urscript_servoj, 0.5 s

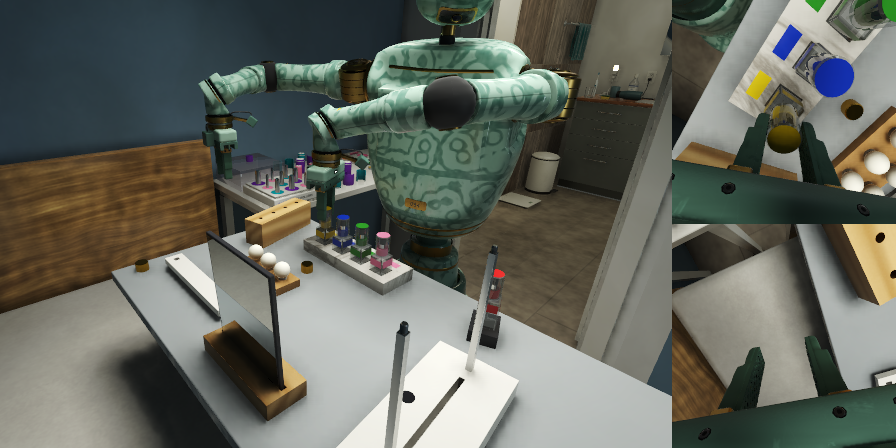R joints 83 89 -80 112 121 -104 77, 378 -468 957, -1 0 -100, 35 94 0, 42. L joints 100 -16 -105 85 119 -89 47, 341 -151 907, 1 0 -100, 98 18 1, 30. Torso joints 312. Base. Camera 1063 380 1275, -75 -52 -41, -58 82 2
servoj([1.4536, 1.5583, -1.3909, 1.9605, 2.1125, -1.8199, 1.3366]) # right
rq_move(157) # right
servoj([1.7389, -0.2843, -1.8365, 1.4847, 2.0715, -1.5543, 0.8264]) # left
rq_move(185) # left
set_torso([0.312])
set_base([0.000, 0.000, 0.0000])

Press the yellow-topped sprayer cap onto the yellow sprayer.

servoj([1.4534, 1.5558, -1.3911, 1.9557, 2.1130, -1.8202, 1.3344]) # right
servoj([1.7137, -0.2872, -1.8525, 1.4737, 2.0456, -1.5403, 0.8179]) # left
rq_move(254) # left
set_base([0.000, 0.000, 0.0001])
